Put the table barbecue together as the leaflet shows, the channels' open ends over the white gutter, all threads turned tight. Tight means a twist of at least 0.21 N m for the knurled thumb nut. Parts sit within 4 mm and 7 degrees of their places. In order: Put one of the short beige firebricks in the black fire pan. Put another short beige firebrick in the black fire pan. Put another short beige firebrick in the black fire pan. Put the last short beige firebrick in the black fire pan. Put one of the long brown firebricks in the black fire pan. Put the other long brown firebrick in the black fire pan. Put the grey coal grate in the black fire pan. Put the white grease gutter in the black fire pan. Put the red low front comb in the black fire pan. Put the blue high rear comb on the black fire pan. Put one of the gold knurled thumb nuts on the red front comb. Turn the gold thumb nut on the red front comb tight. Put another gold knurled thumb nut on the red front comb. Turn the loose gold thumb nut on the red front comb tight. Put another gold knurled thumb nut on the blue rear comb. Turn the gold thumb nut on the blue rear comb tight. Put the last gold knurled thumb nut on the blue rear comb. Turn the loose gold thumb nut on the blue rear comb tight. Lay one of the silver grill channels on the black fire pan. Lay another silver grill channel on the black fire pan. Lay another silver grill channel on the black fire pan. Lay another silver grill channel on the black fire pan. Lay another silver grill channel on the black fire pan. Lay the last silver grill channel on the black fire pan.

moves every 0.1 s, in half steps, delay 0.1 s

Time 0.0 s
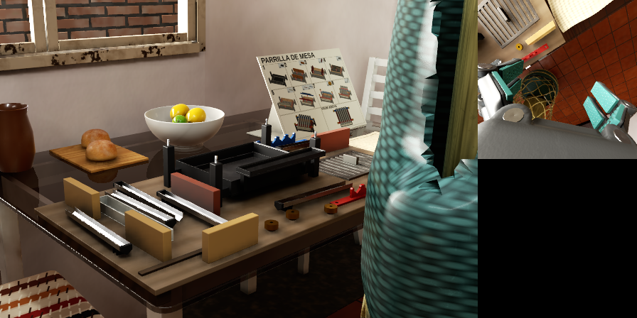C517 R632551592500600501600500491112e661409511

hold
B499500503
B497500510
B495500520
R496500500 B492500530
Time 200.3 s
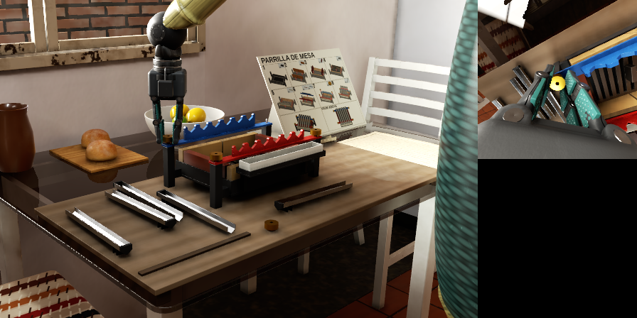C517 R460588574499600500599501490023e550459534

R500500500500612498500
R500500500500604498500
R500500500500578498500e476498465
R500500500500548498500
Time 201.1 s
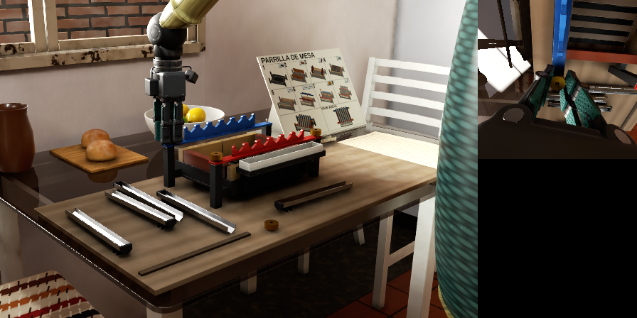C517 R460588574499600500551501414023e540456520

hold
hold
hold
R500498498500494500500
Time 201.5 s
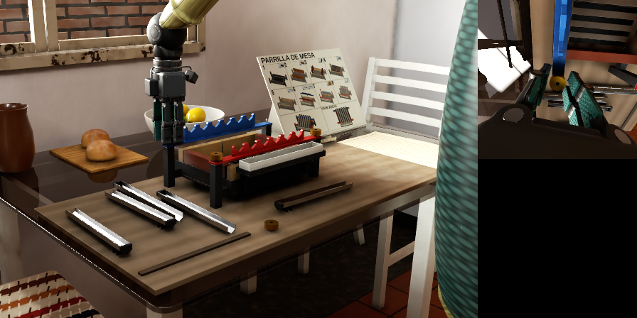C517 R460588574499600500551501414034e540456520

R500498498500470500500
R500500500500444500500
R502500502500418500500
R500500500500398500500
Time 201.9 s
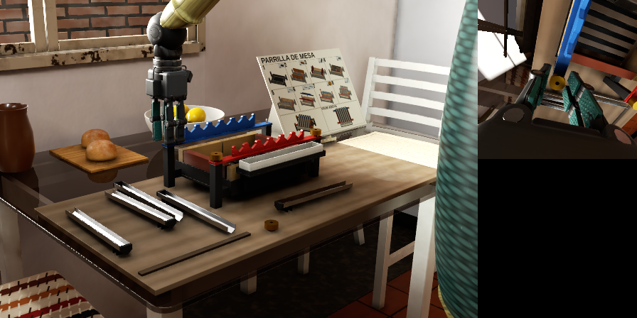C517 R460588574499600500580501440034e544457525

R500498498500390500500e537510554
R500500498500390500500
R500500500500390502500
R500498500500390502500e538520552
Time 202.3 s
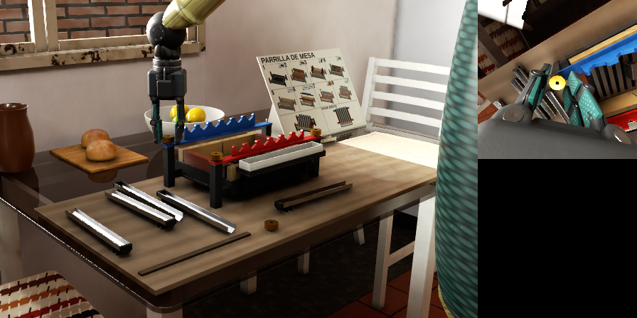C517 R460588574500600500600500508034e549458534

R500498500500390500500
R500500498502390500500
R498500498502390502500e534526548
R498498498500390502500
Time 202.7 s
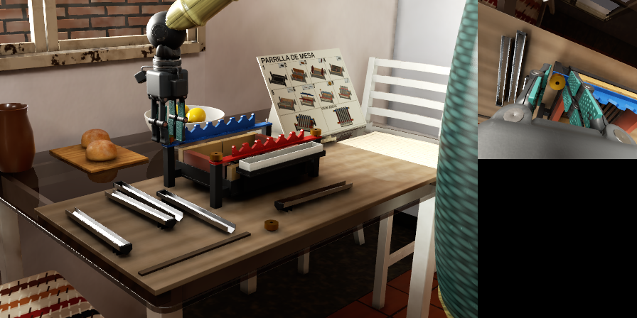C517 R460588573500600501561500579034e556463544

R502500500500390500500
R500502500500390500500
R498500498500390500500e526534537
R500500498500390500500
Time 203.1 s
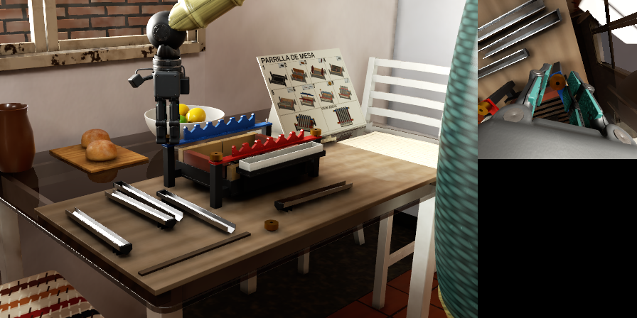C517 R460588573499600500483500598034e563469553

R502500502500390502500
R500500500500388502500e523532529
R498498498502390500500
R500500498502390500500e517532525
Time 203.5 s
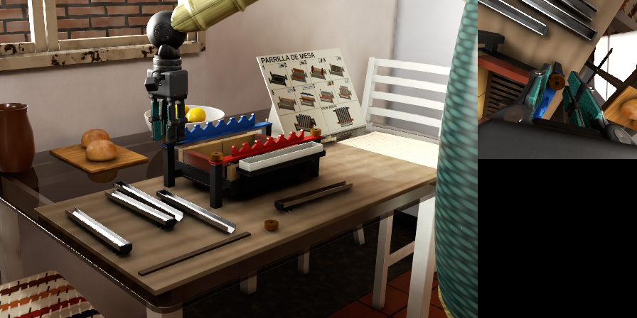C517 R460588573500600500410500544034e569477561

R500500498500392500500
R502500500500394500500
R500500500500396502500e515528519
R500500498500396502500
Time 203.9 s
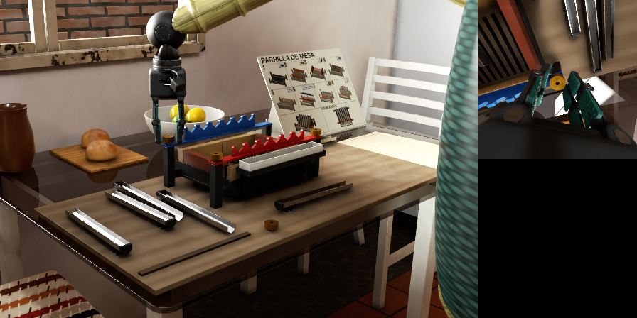C517 R460588573499600500406499466034e572483565

R500502500500394500500e513530517
R500500500502396500500
R500500500502416500500
R500498498500444500500e508516508
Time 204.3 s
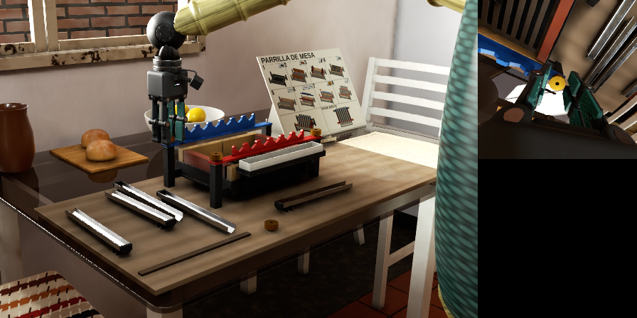C517 R460588573499600500453500412034e574488568

R500498498500472500500
hold
hold
R500500498500500500500
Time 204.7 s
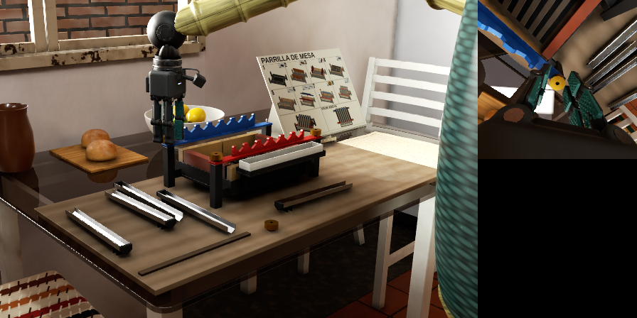C517 R460588573499600500464500407034e575490569

hold
R500500500500500500481
hold
hold
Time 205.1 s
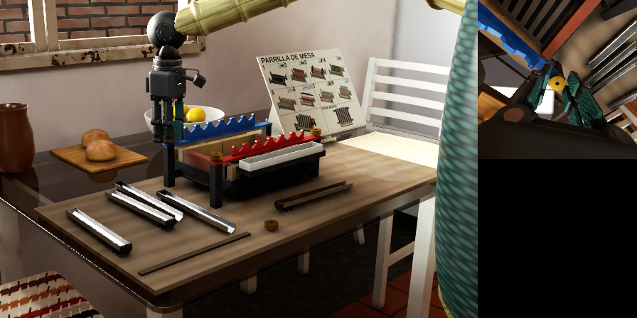C517 R460588573499600500465500406025e575490569

hold
R500500498500502500500
R500500498500522500500
R500500498500548500500
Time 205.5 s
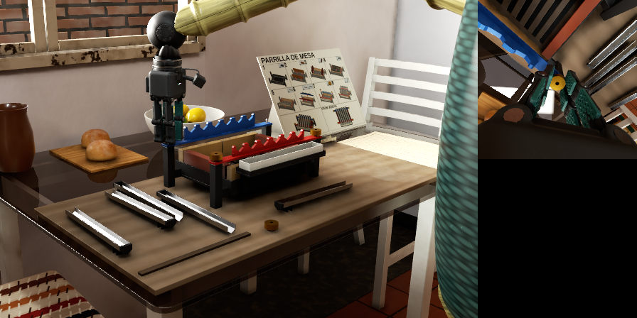C517 R460588573499600500462500407023e575490569

R500500498498574500500e494484492
R500500498498594500500
R500500498500604500500e491478488
R498500498500604500500
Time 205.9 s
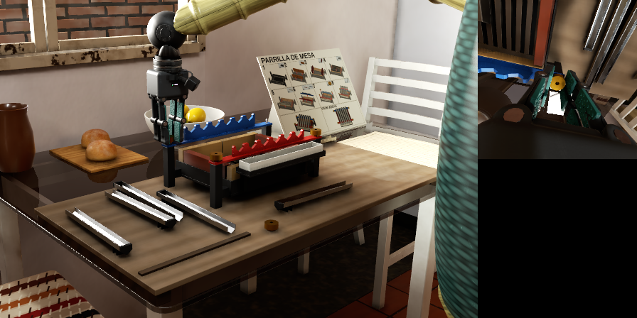C517 R460588573499600500417499445023e573486566

R498498498498604500500
R500498498498606500500e487474483
R500498498500606500500
R500498498500608500500e483472479
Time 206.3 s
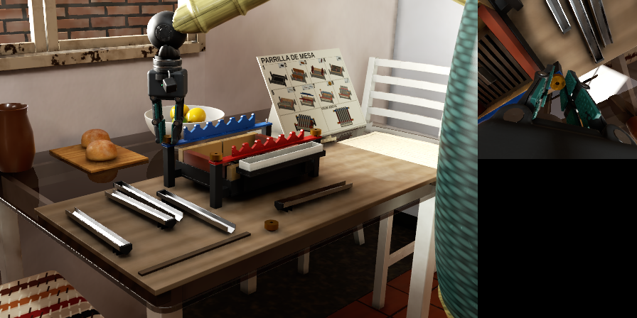C517 R460588573499600500402499521023e571481563

R500498498498610498500
R500498498498610498500
R500500498500612498500e477470471
R500500498500610498500
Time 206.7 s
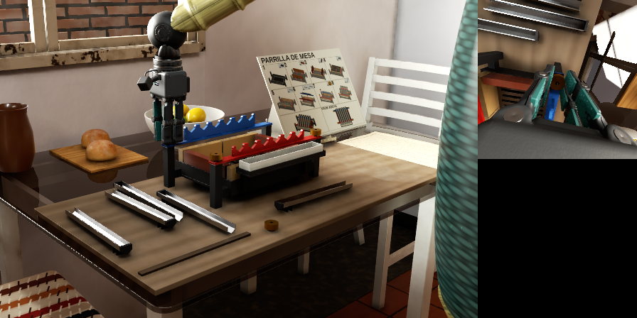C517 R460588574499600500449499586023e567474558

R500500498498610498500
R500500498498612498500e474470465
R500500498500610498500
R500500498500610498500
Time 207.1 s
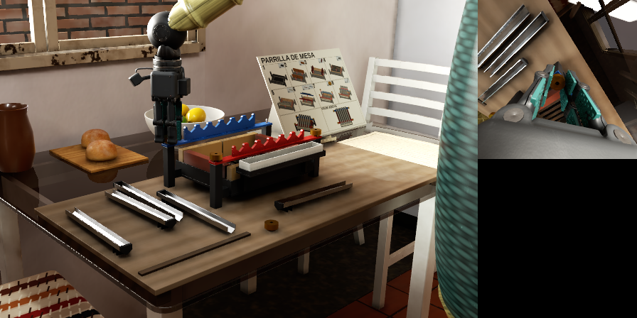C517 R460588574499600500530500596023e562467551

R500500498498612498500e472476459
R500500498498612498500
R502500498500610500500
R502500498500610498500e468480454
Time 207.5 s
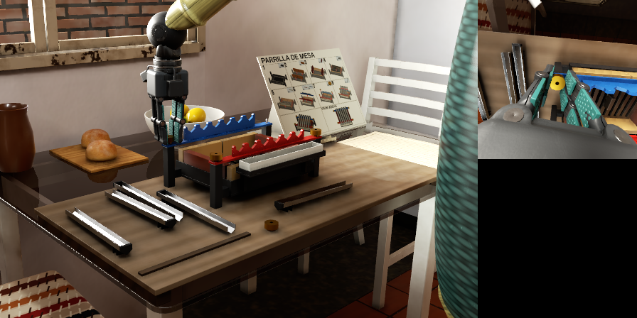C517 R460588574499600500591501542023e555462542

R500500498500610498500
R502500500500610498500
R502500500500610498500
R502500500498610498500e464492450
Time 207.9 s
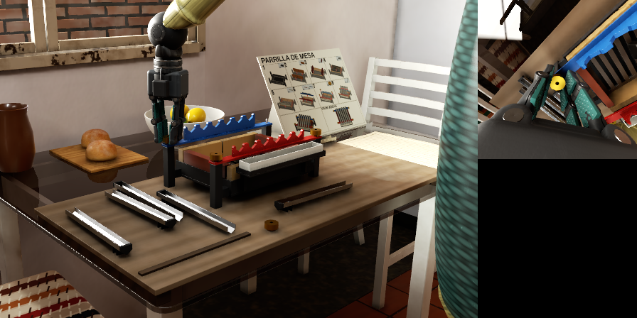C517 R460588574499600500588501452023e546457528

R500500500498594498500
R502500500500566498500
R500500500500538498500
R500500500500516498500
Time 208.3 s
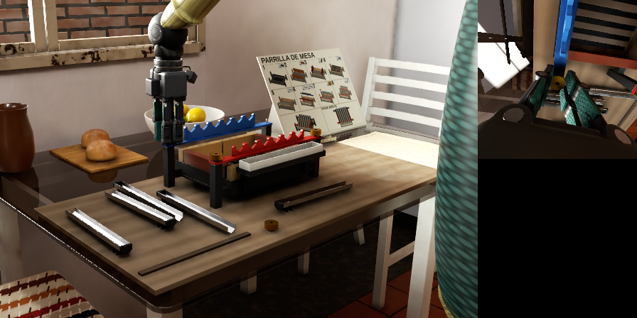C517 R460588574498600500553501416023e541456522

hold
hold
R502500500500498498511
hold
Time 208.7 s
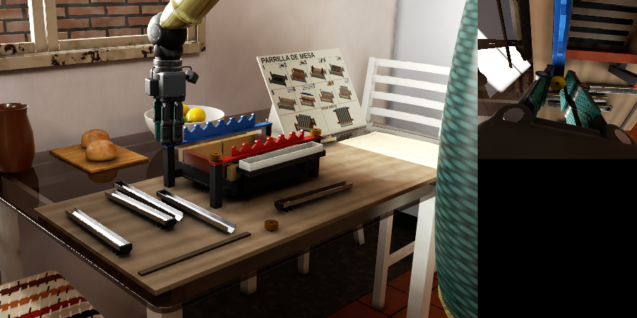C517 R460588574499600500550501414023e540456520

R500500500500500500500
hold
R500500498500496500500
R500500498500474500500
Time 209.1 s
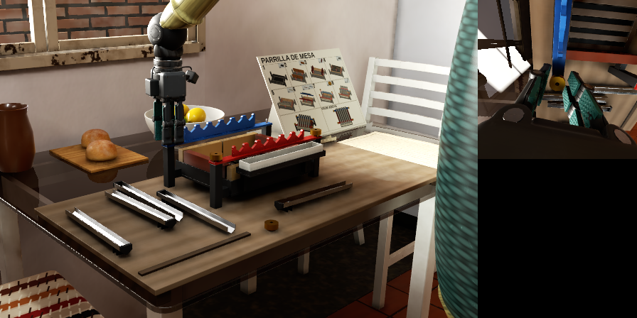C517 R460588574499600500551500414034e540456521

R500500500500446500500e521502531
R500500500500418500500
R500500500500400500500
R500500498500392502500e539512554
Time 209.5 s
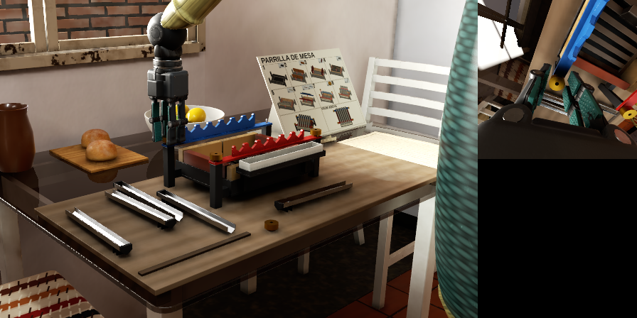C517 R460588574500600500585500447034e544457526

R500498498500390502500
R500498500502390502500
R498498500502390500500e536520552
R498498498500390500500
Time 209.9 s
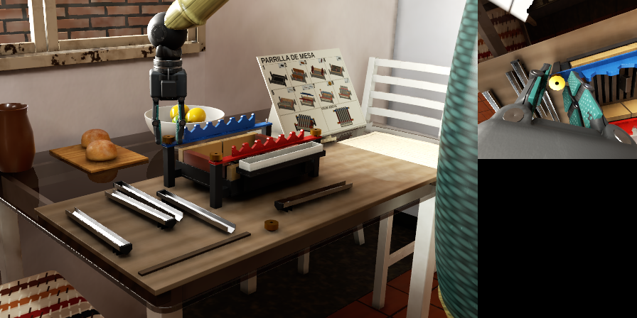C517 R460588573499600501593500536034e554461540

R500500500500390500500
R500500500500390500500
R498500498500390502500
R500500498500390502500e532532544
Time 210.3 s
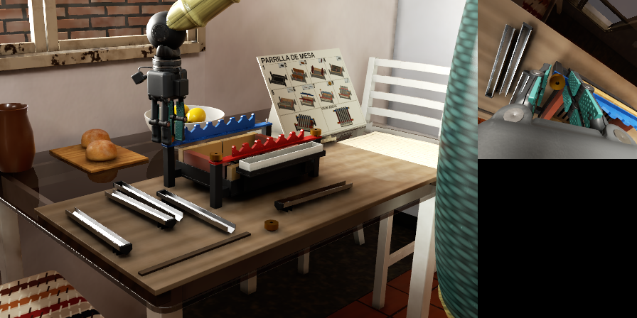C517 R460588574500600500546500589034e559465547

R502500500500390500500
R502500500500390500500
R498500498500390500500e524532533
R498498498502388502500
